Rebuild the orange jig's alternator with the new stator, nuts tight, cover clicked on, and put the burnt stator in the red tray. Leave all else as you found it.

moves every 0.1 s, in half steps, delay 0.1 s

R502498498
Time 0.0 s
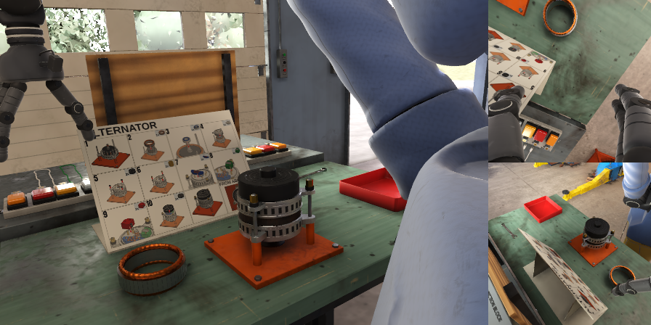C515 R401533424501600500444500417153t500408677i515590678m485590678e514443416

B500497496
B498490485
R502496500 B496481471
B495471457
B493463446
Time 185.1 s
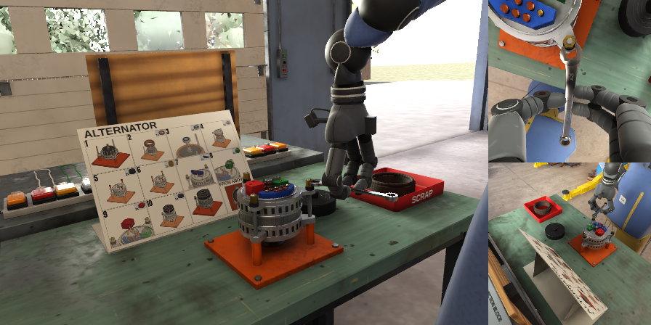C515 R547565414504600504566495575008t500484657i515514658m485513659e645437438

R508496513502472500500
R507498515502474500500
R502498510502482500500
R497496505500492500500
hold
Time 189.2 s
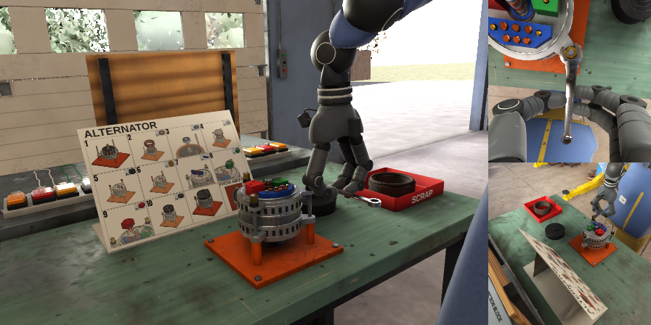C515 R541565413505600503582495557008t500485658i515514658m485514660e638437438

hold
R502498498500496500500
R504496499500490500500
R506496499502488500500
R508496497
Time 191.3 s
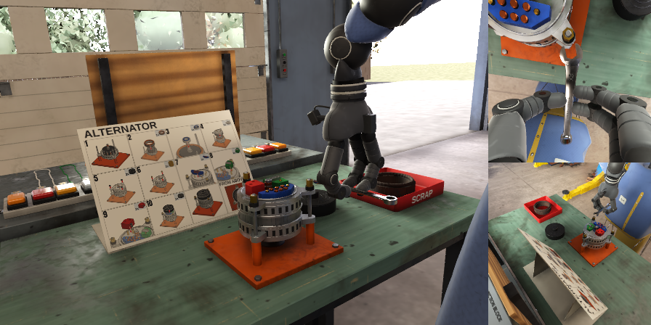C515 R546564410505600503578494562008t500484658i515514658m485513660e644436436

R461478474500512500500
R439490464500518500500e437490488
R423496454500522500500e417492488
R414498448500526500500i500487494m500484490e407496488
R410496446500526500500
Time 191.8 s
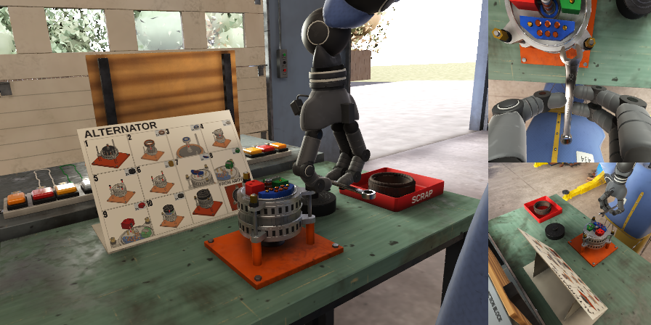C515 R536558404505600503584494554008t500484658i515514658m485513660e632433432

R412496446500526500500
R414500448500526502500
R432502459498522502500e433508489
R453500474498514502500e456506493
R477498486500508502500e480506499
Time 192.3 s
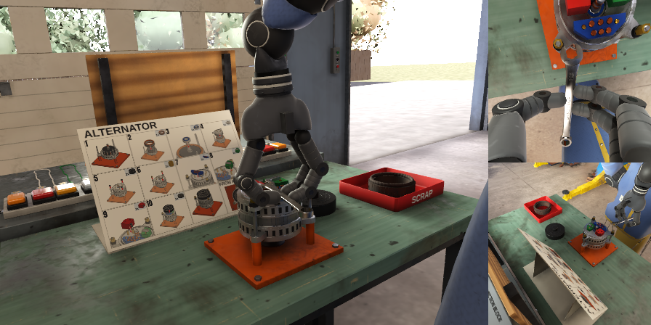C515 R511558390507600502595493530008t500484658i515514659m485513660e607434427

R493498493
hold
hold
R501514496500498500500
R501530496
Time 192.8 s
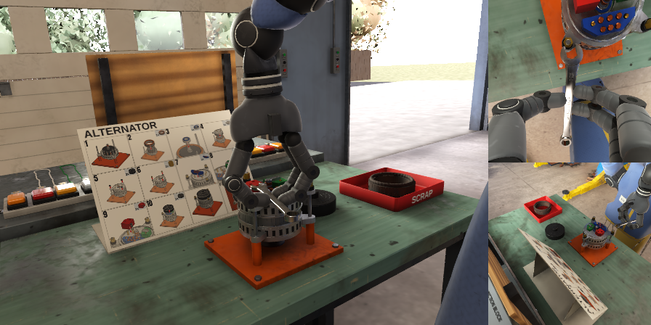C515 R508558388506600501596494527008t500484658i515514659m485513660e604435426

R499532496500500500500
R495524497500502502500
R494514499
R494504503
R501500504500496500500
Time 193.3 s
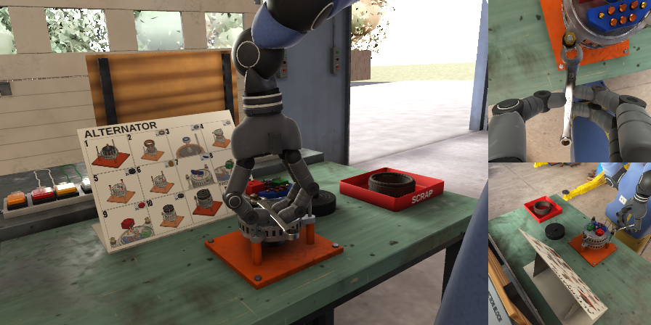C515 R508565388505600501596495527008t500484658i515514659m485513660e601437429

R507498505500492500500
R513498506500484500500
R515498506500476500500e517490495
R517498507500472500500e519490493
R516498509502474500500
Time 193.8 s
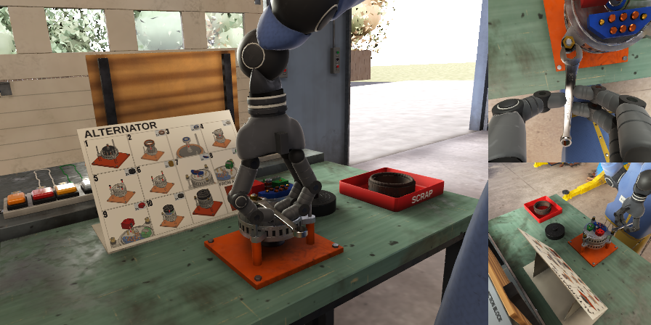C515 R510565390505600501593495535008t500484658i515514659m485513660e603436429

R507498507500482500500
R499498504500492500500
hold
hold
Ri500487493m500485492
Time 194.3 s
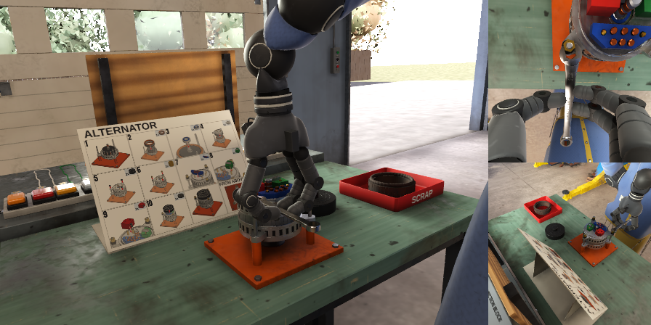C515 R512565392505600502586495550008t500484658i515514659m485513660e606435429

hold
R500498498
R498496500500498500500
R496496503500496500500
R494498503502496500500
R496498499502496500500
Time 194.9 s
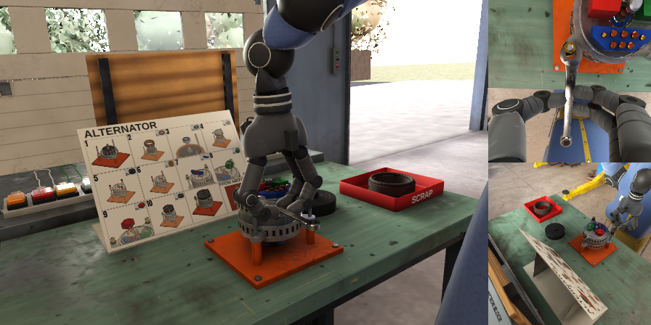C515 R512565393505600502585495552008t500484658i515514659m485513660e606435429

R494498501
R494498503500498500500
R496498503
hold
hold
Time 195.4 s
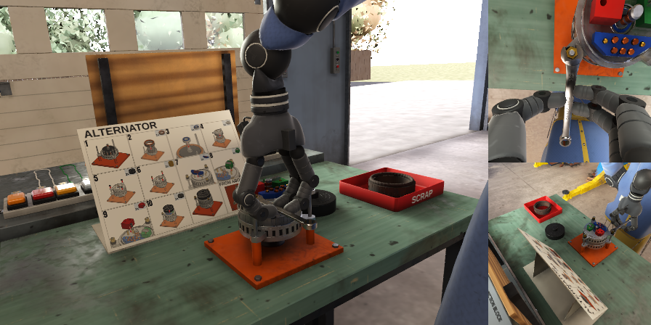C515 R511565394505600503584494553008t500484658i515514659m485513660e605435428

R497498496500504500500
R493498493500512500500
R488500492500518498500
R488500492500518498500
R488498492500518500500
R489496494500520500500
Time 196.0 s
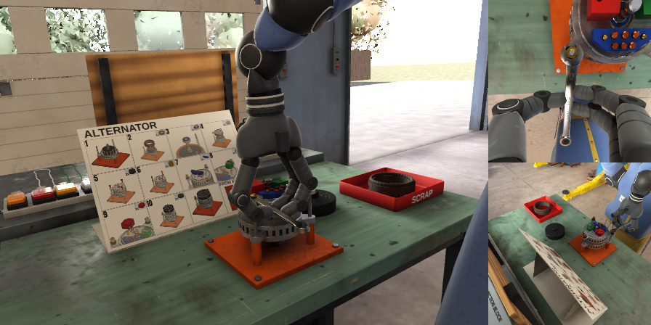C515 R509565393506600502590494544008t500484658i515514659m485513660e603436429

R487498494500520500500
R487498494500518500500e487504498
R487498494500518500500
R487498494500518500500i500486492
R485500494500520500500
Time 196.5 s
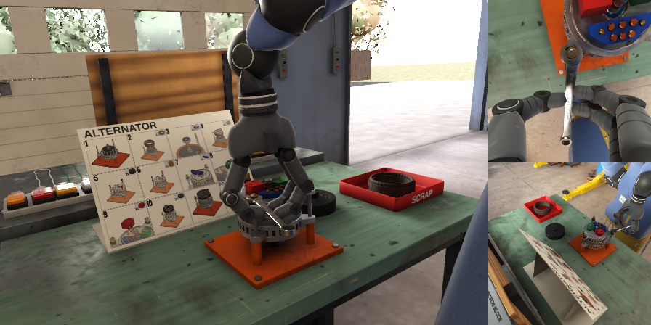C515 R506565392506600501596494527008t500484658i515514659m485513660e600437430

R485498494500520500500
R487498496500518500500
R487498496502518500500
R485498496502520500500
R486498498500520500500
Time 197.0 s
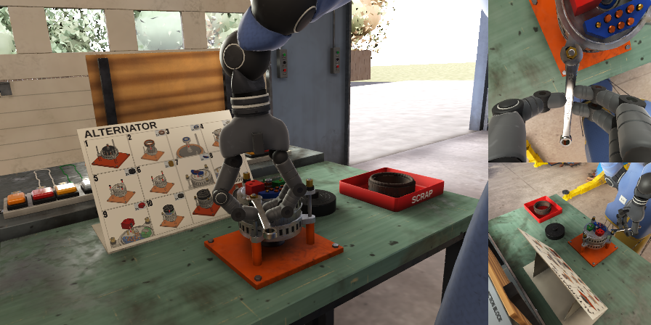C515 R503565391506600500599494510008t500484658i515514659m485513660e597439431

R486498498500518500500
R486498498500518500500
R486498498500520500500
R486498500500520500500
R486498500500518500500e490504500
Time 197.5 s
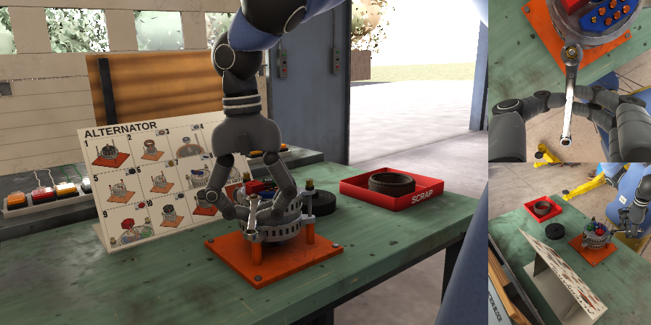C515 R500565391506600499600494493008t500484658i515514659m485513660e594442433

R486498500500518500500
R486498500500520500500
R486498502500520500500
R486498502500518498500
R486498502500518498500
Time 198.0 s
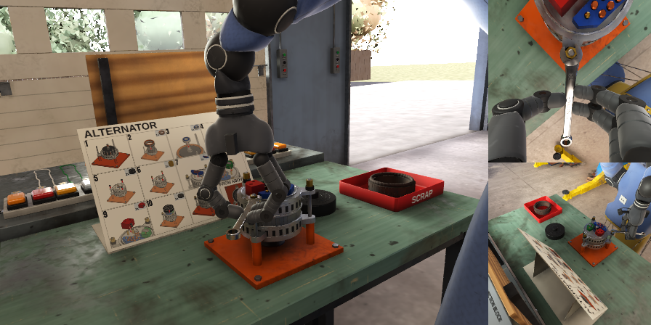C515 R497565391505600498596495474008t500484658i515514659m485513660e592443434

R486498502500520500500
R487498504500520500500
R487498504500518500500
R485498505502518500500
R485498507500520500500
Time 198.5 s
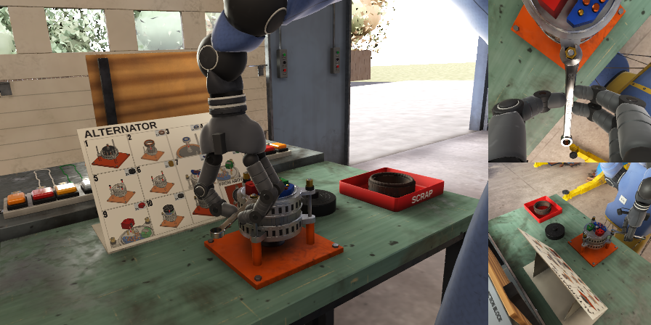C515 R494565392505600497590494458008t500484658i515514659m485513660e590445436

R487498506500520500500
R487498506500520500500
R487498506500520500500
R485498509500520500500e494506503
R499498496500494500500e500498498
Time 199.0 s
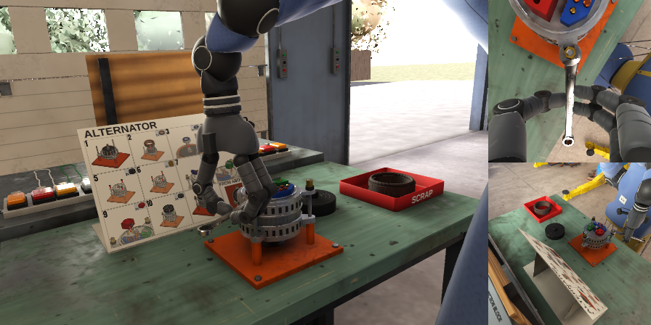C515 R492565393505600496581494442008t500485658i515515659m485515661e588448438

Rt500513490i500487493
hold
Rm500485492
hold
hold
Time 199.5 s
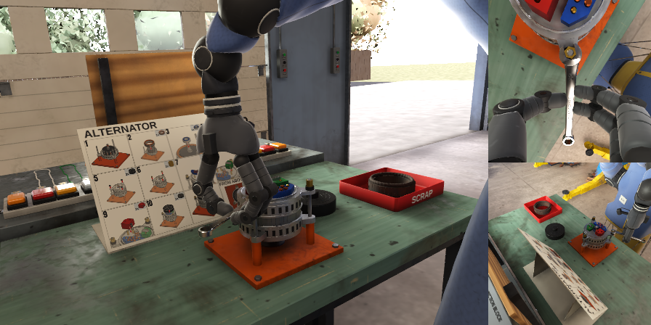C515 R492565393505600496583494444008t500485657i515515659m485515661e588447438

R500498498502496500500
R506498497502486500500
R507496495502480500500
R505496493
R500498490500496500500
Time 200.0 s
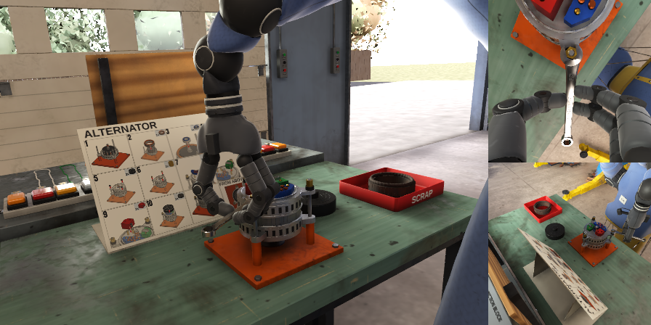C515 R493565393505600498587495451008t500485657i515515659m485514660e589446436

R498498488
R498498486
hold
hold
hold
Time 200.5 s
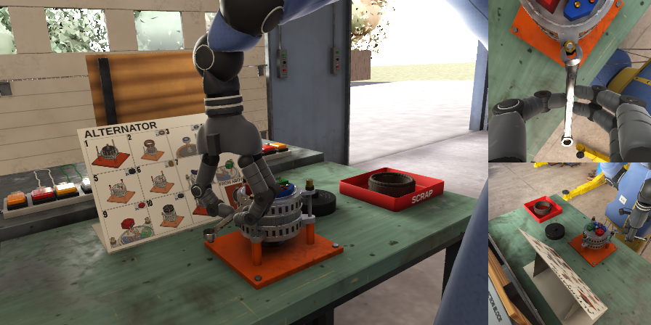C515 R493565391505600498588495453008t500485657i515515659m485514660e588446436

R497498492500500498500
R494498489
R493500485
R495498485
R496494487
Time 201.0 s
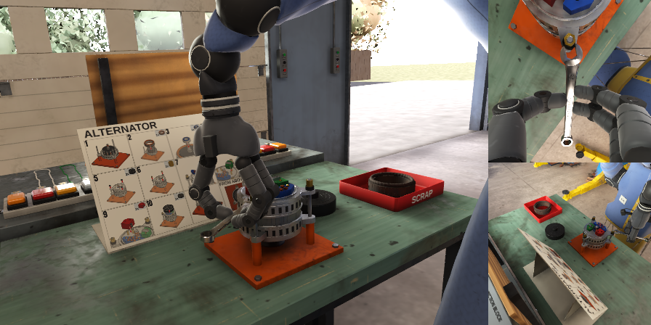C515 R492565389506600497588494453007t500485657i515515659m485514660e587446435

R496488490
R498474498500502500500
R499462506500506500500
R496466527500520500500
R490478550500536500500e517506517
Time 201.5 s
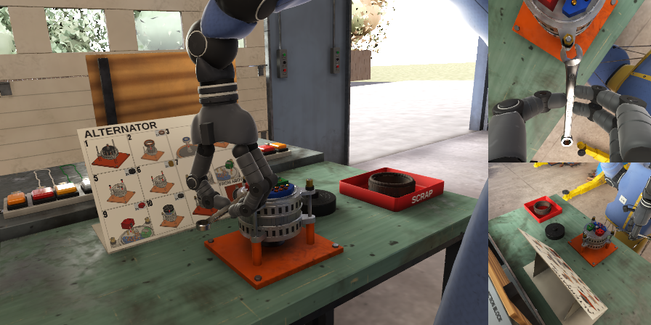C515 R491559389505600497586494450007t500485657i515515659m485514660e588444433

R485488578500556500500e516518532
R482494596500570500500e513526542
R480494609500578500500e512530547
R478496611502578500500
R481496605502574500500
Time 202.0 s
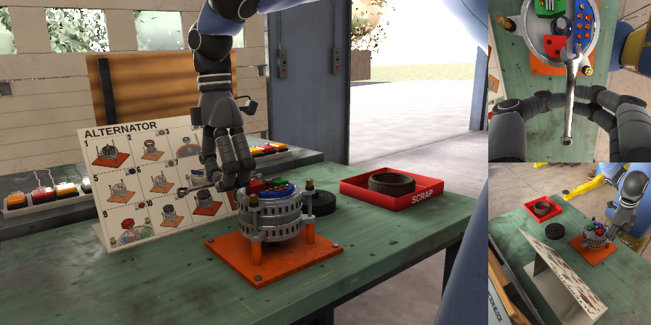C515 R487557413503600494543493410007t500485657i515515659m485514660e592449442

R482496596502570500500
R481498603502574500500e501528530
R480502611502580500500e502510512
R482504609502578500500e497508509
R483502592502570500500
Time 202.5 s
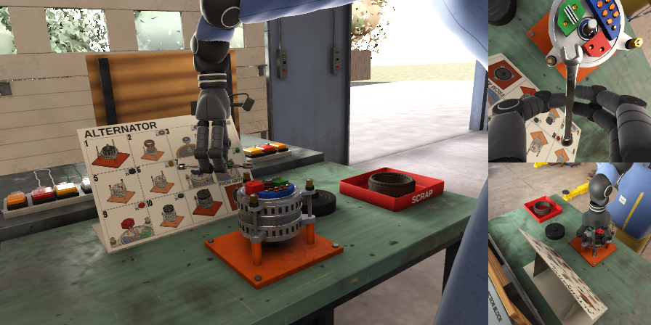C515 R482558443499600493474493404007t500485657i515515659m485514660e594456451

R487502569502552500500
R490500548504536499500
R494500521504518501500i500486492m500487493
hold
R499496496502500500500
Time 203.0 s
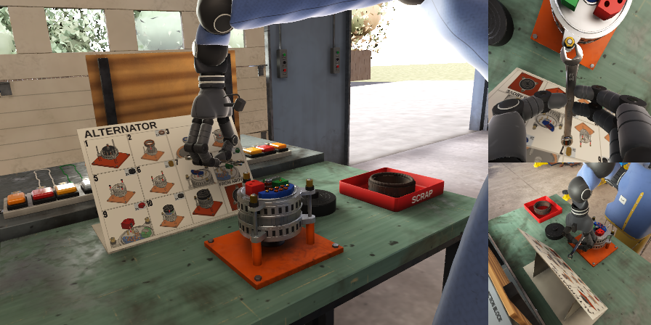C515 R479559457497600495442494419007t500485657i515515659m485514660e593460455

hold
hold
R497514496500502500500
R495528497500504502500
R498532498500504502500
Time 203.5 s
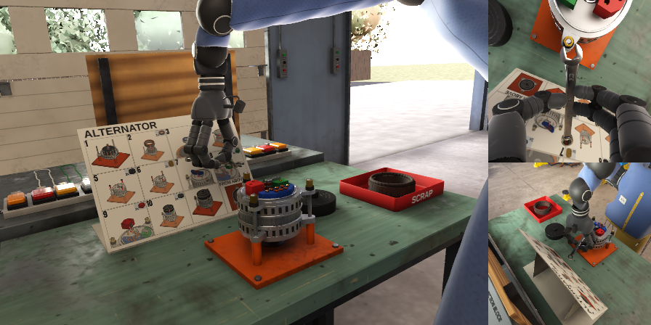C515 R479561457497600495441494420007t500485657i515515659m485514660e593461455

R502524500500504500500
R506512499
R505502495
R502498489500496500500e500496498
R498498486500492500500
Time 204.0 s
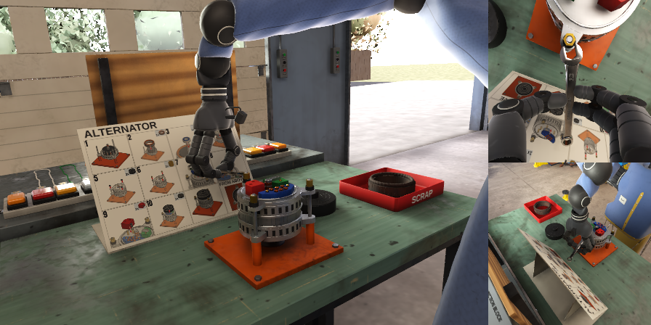C515 R480565457497600495439494421007t500485657i515515659m485514660e594464459

R493498483500484500500
R491498481500476500500
R490498479500472500500
R494498479502474500500
R499498484502482500500
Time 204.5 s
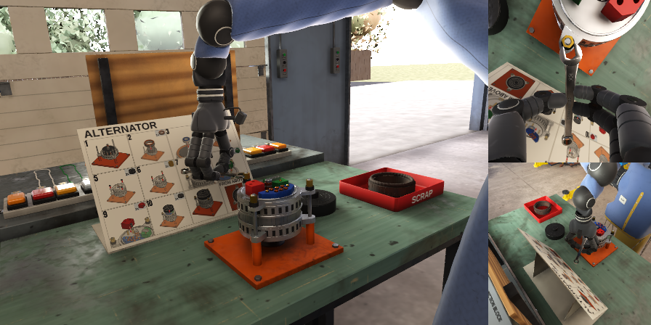C515 R478566453498600495456494411007t500485657i515514659m485514660e592462456

R503496491500492500500
hold
hold
hold
R503498495500498500500
R507496495
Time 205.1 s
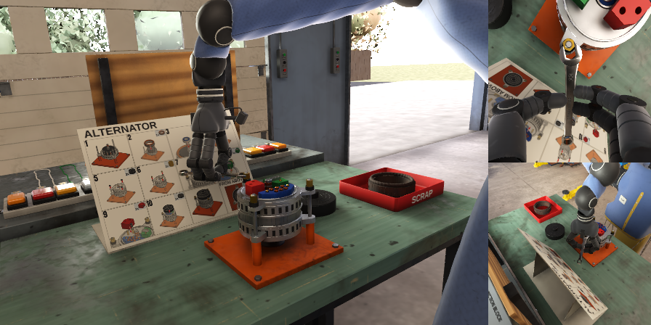C515 R479565451498600495461494408007t500485657i515514659m485514660e591461455

R506496497500496500500
R502498498500496500500
R504498497500496500500
R507498495
hold
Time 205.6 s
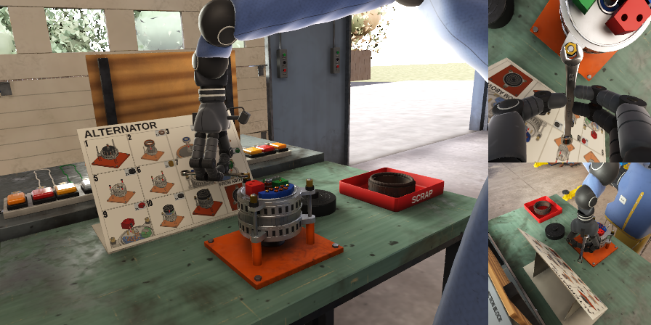C515 R480565451498600494464494407007t500485657i515515659m485514660e593461456

hold
hold
hold
R500498502502508500500
R503498506502516500500
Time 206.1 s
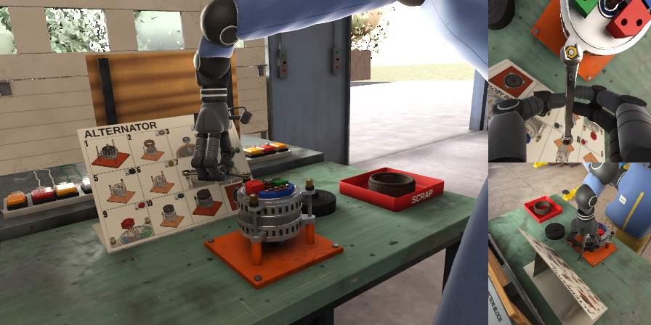C515 R481565451498600494464494407007t500485657i515515659m485514660e593461456

R503496508500518500500
R503496508500518500500e505506507
R506498509500518500500e507504505
R506498509500518500500
R506496509500518500500
